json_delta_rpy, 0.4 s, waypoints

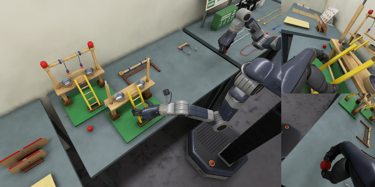R 384 -122 159, 0 -24 -97, 0 97 -24, 23, tips 14 26 124, 23 64 125, 6 64 125, -10 43 56, -22 42 51. L 386 607 140, 86 1 -52, 1 -100 0, 65, tips 15 -4 125, 24 -84 126, 6 -84 125, -10 -43 56, -22 -42 51. Base. Camera -29 901 951, 48 -35 -81, -60 -80 -1

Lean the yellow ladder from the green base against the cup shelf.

{"right": {"position": {"x": -0.1, "y": -0.2, "z": 0.1}, "grip": 0.09, "thumb": {"thumb_x": 0.5, "thumb_y": 11.2, "thumb_z": -2.1}, "index": {"index_x": -0.9, "index_y": -4.9, "index_z": -1.9}, "middle": {"middle_x": -0.2, "middle_y": -7.6, "middle_z": -2.9}, "ring": {"ring_x": -0.2, "ring_y": -0.5, "ring_z": 0.3}, "little": {"little_x": 0.4, "little_y": 0.0, "little_z": 0.1}}, "left": {"position": {"x": -0.3, "y": 0.2, "z": -1.7}, "rotation": {"roll": 0.0, "pitch": 0.1, "yaw": 0.1}, "grip": 0.53, "thumb": {"thumb_x": 0.4, "thumb_y": -14.0, "thumb_z": 0.0}, "index": {"index_x": -0.7, "index_y": 6.1, "index_z": -0.4}, "middle": {"middle_x": 0.0, "middle_y": 7.0, "middle_z": -1.0}, "ring": {"ring_x": -0.2, "ring_y": -0.3, "ring_z": -0.3}, "little": {"little_x": 0.7, "little_y": 0.8, "little_z": 0.8}}}
